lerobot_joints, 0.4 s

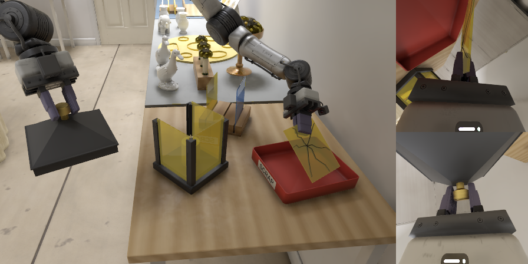R joints 74 23 -90 87 47 -55 50, 640 -25 1086, 55 27 -79, -44 90 0, 27. L joints 20 35 4 53 -95 44 44, 601 543 930, 81 -27 -52, 58 22 79, 3. Torso joints 516. Base. Camera 1185 101 1376, -80 21 -56, 24 97 1
{"right_j1.pos": 73.6, "right_j2.pos": 22.9, "right_j3.pos": -90.3, "right_j4.pos": 87.0, "right_j5.pos": 46.9, "right_j6.pos": -55.0, "right_j7.pos": 50.0, "right_grip.pos": 29, "left_j1.pos": 20.2, "left_j2.pos": 34.9, "left_j3.pos": 3.8, "left_j4.pos": 53.3, "left_j5.pos": -95.1, "left_j6.pos": 44.2, "left_j7.pos": 44.3, "left_grip.pos": 3, "t1.pos": 515.7, "forward.pos": 0.0, "left.pos": 0.0, "turn_left.pos": 0.0}

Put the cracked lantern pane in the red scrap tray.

{"right_j1.pos": 73.6, "right_j2.pos": 22.9, "right_j3.pos": -90.3, "right_j4.pos": 87.1, "right_j5.pos": 47.0, "right_j6.pos": -55.0, "right_j7.pos": 50.0, "right_grip.pos": 0, "left_j1.pos": 20.5, "left_j2.pos": 34.6, "left_j3.pos": 3.6, "left_j4.pos": 52.5, "left_j5.pos": -95.1, "left_j6.pos": 43.8, "left_j7.pos": 43.4, "left_grip.pos": 0, "t1.pos": 515.8, "forward.pos": 0.0, "left.pos": 0.0, "turn_left.pos": 0.0}
